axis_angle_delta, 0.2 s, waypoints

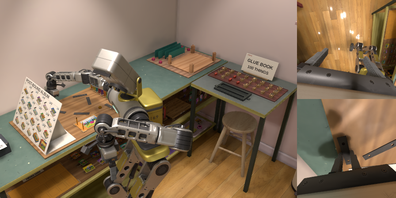R 376 -682 23, 19 8 -98, -43 90 0, 22. L 271 379 329, 0 0 -100, 0 -100 0, 110. Base. Camera 472 1225 1185, -34 -77 -54, -91 41 -1

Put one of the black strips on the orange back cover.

right position: -0.3 0.7 1.6; rotation: 0.00 -0.01 1.00 1.5; gripper: 1.6
left position: 0.0 0.0 0.0
base: 0.0 0.0 0.0
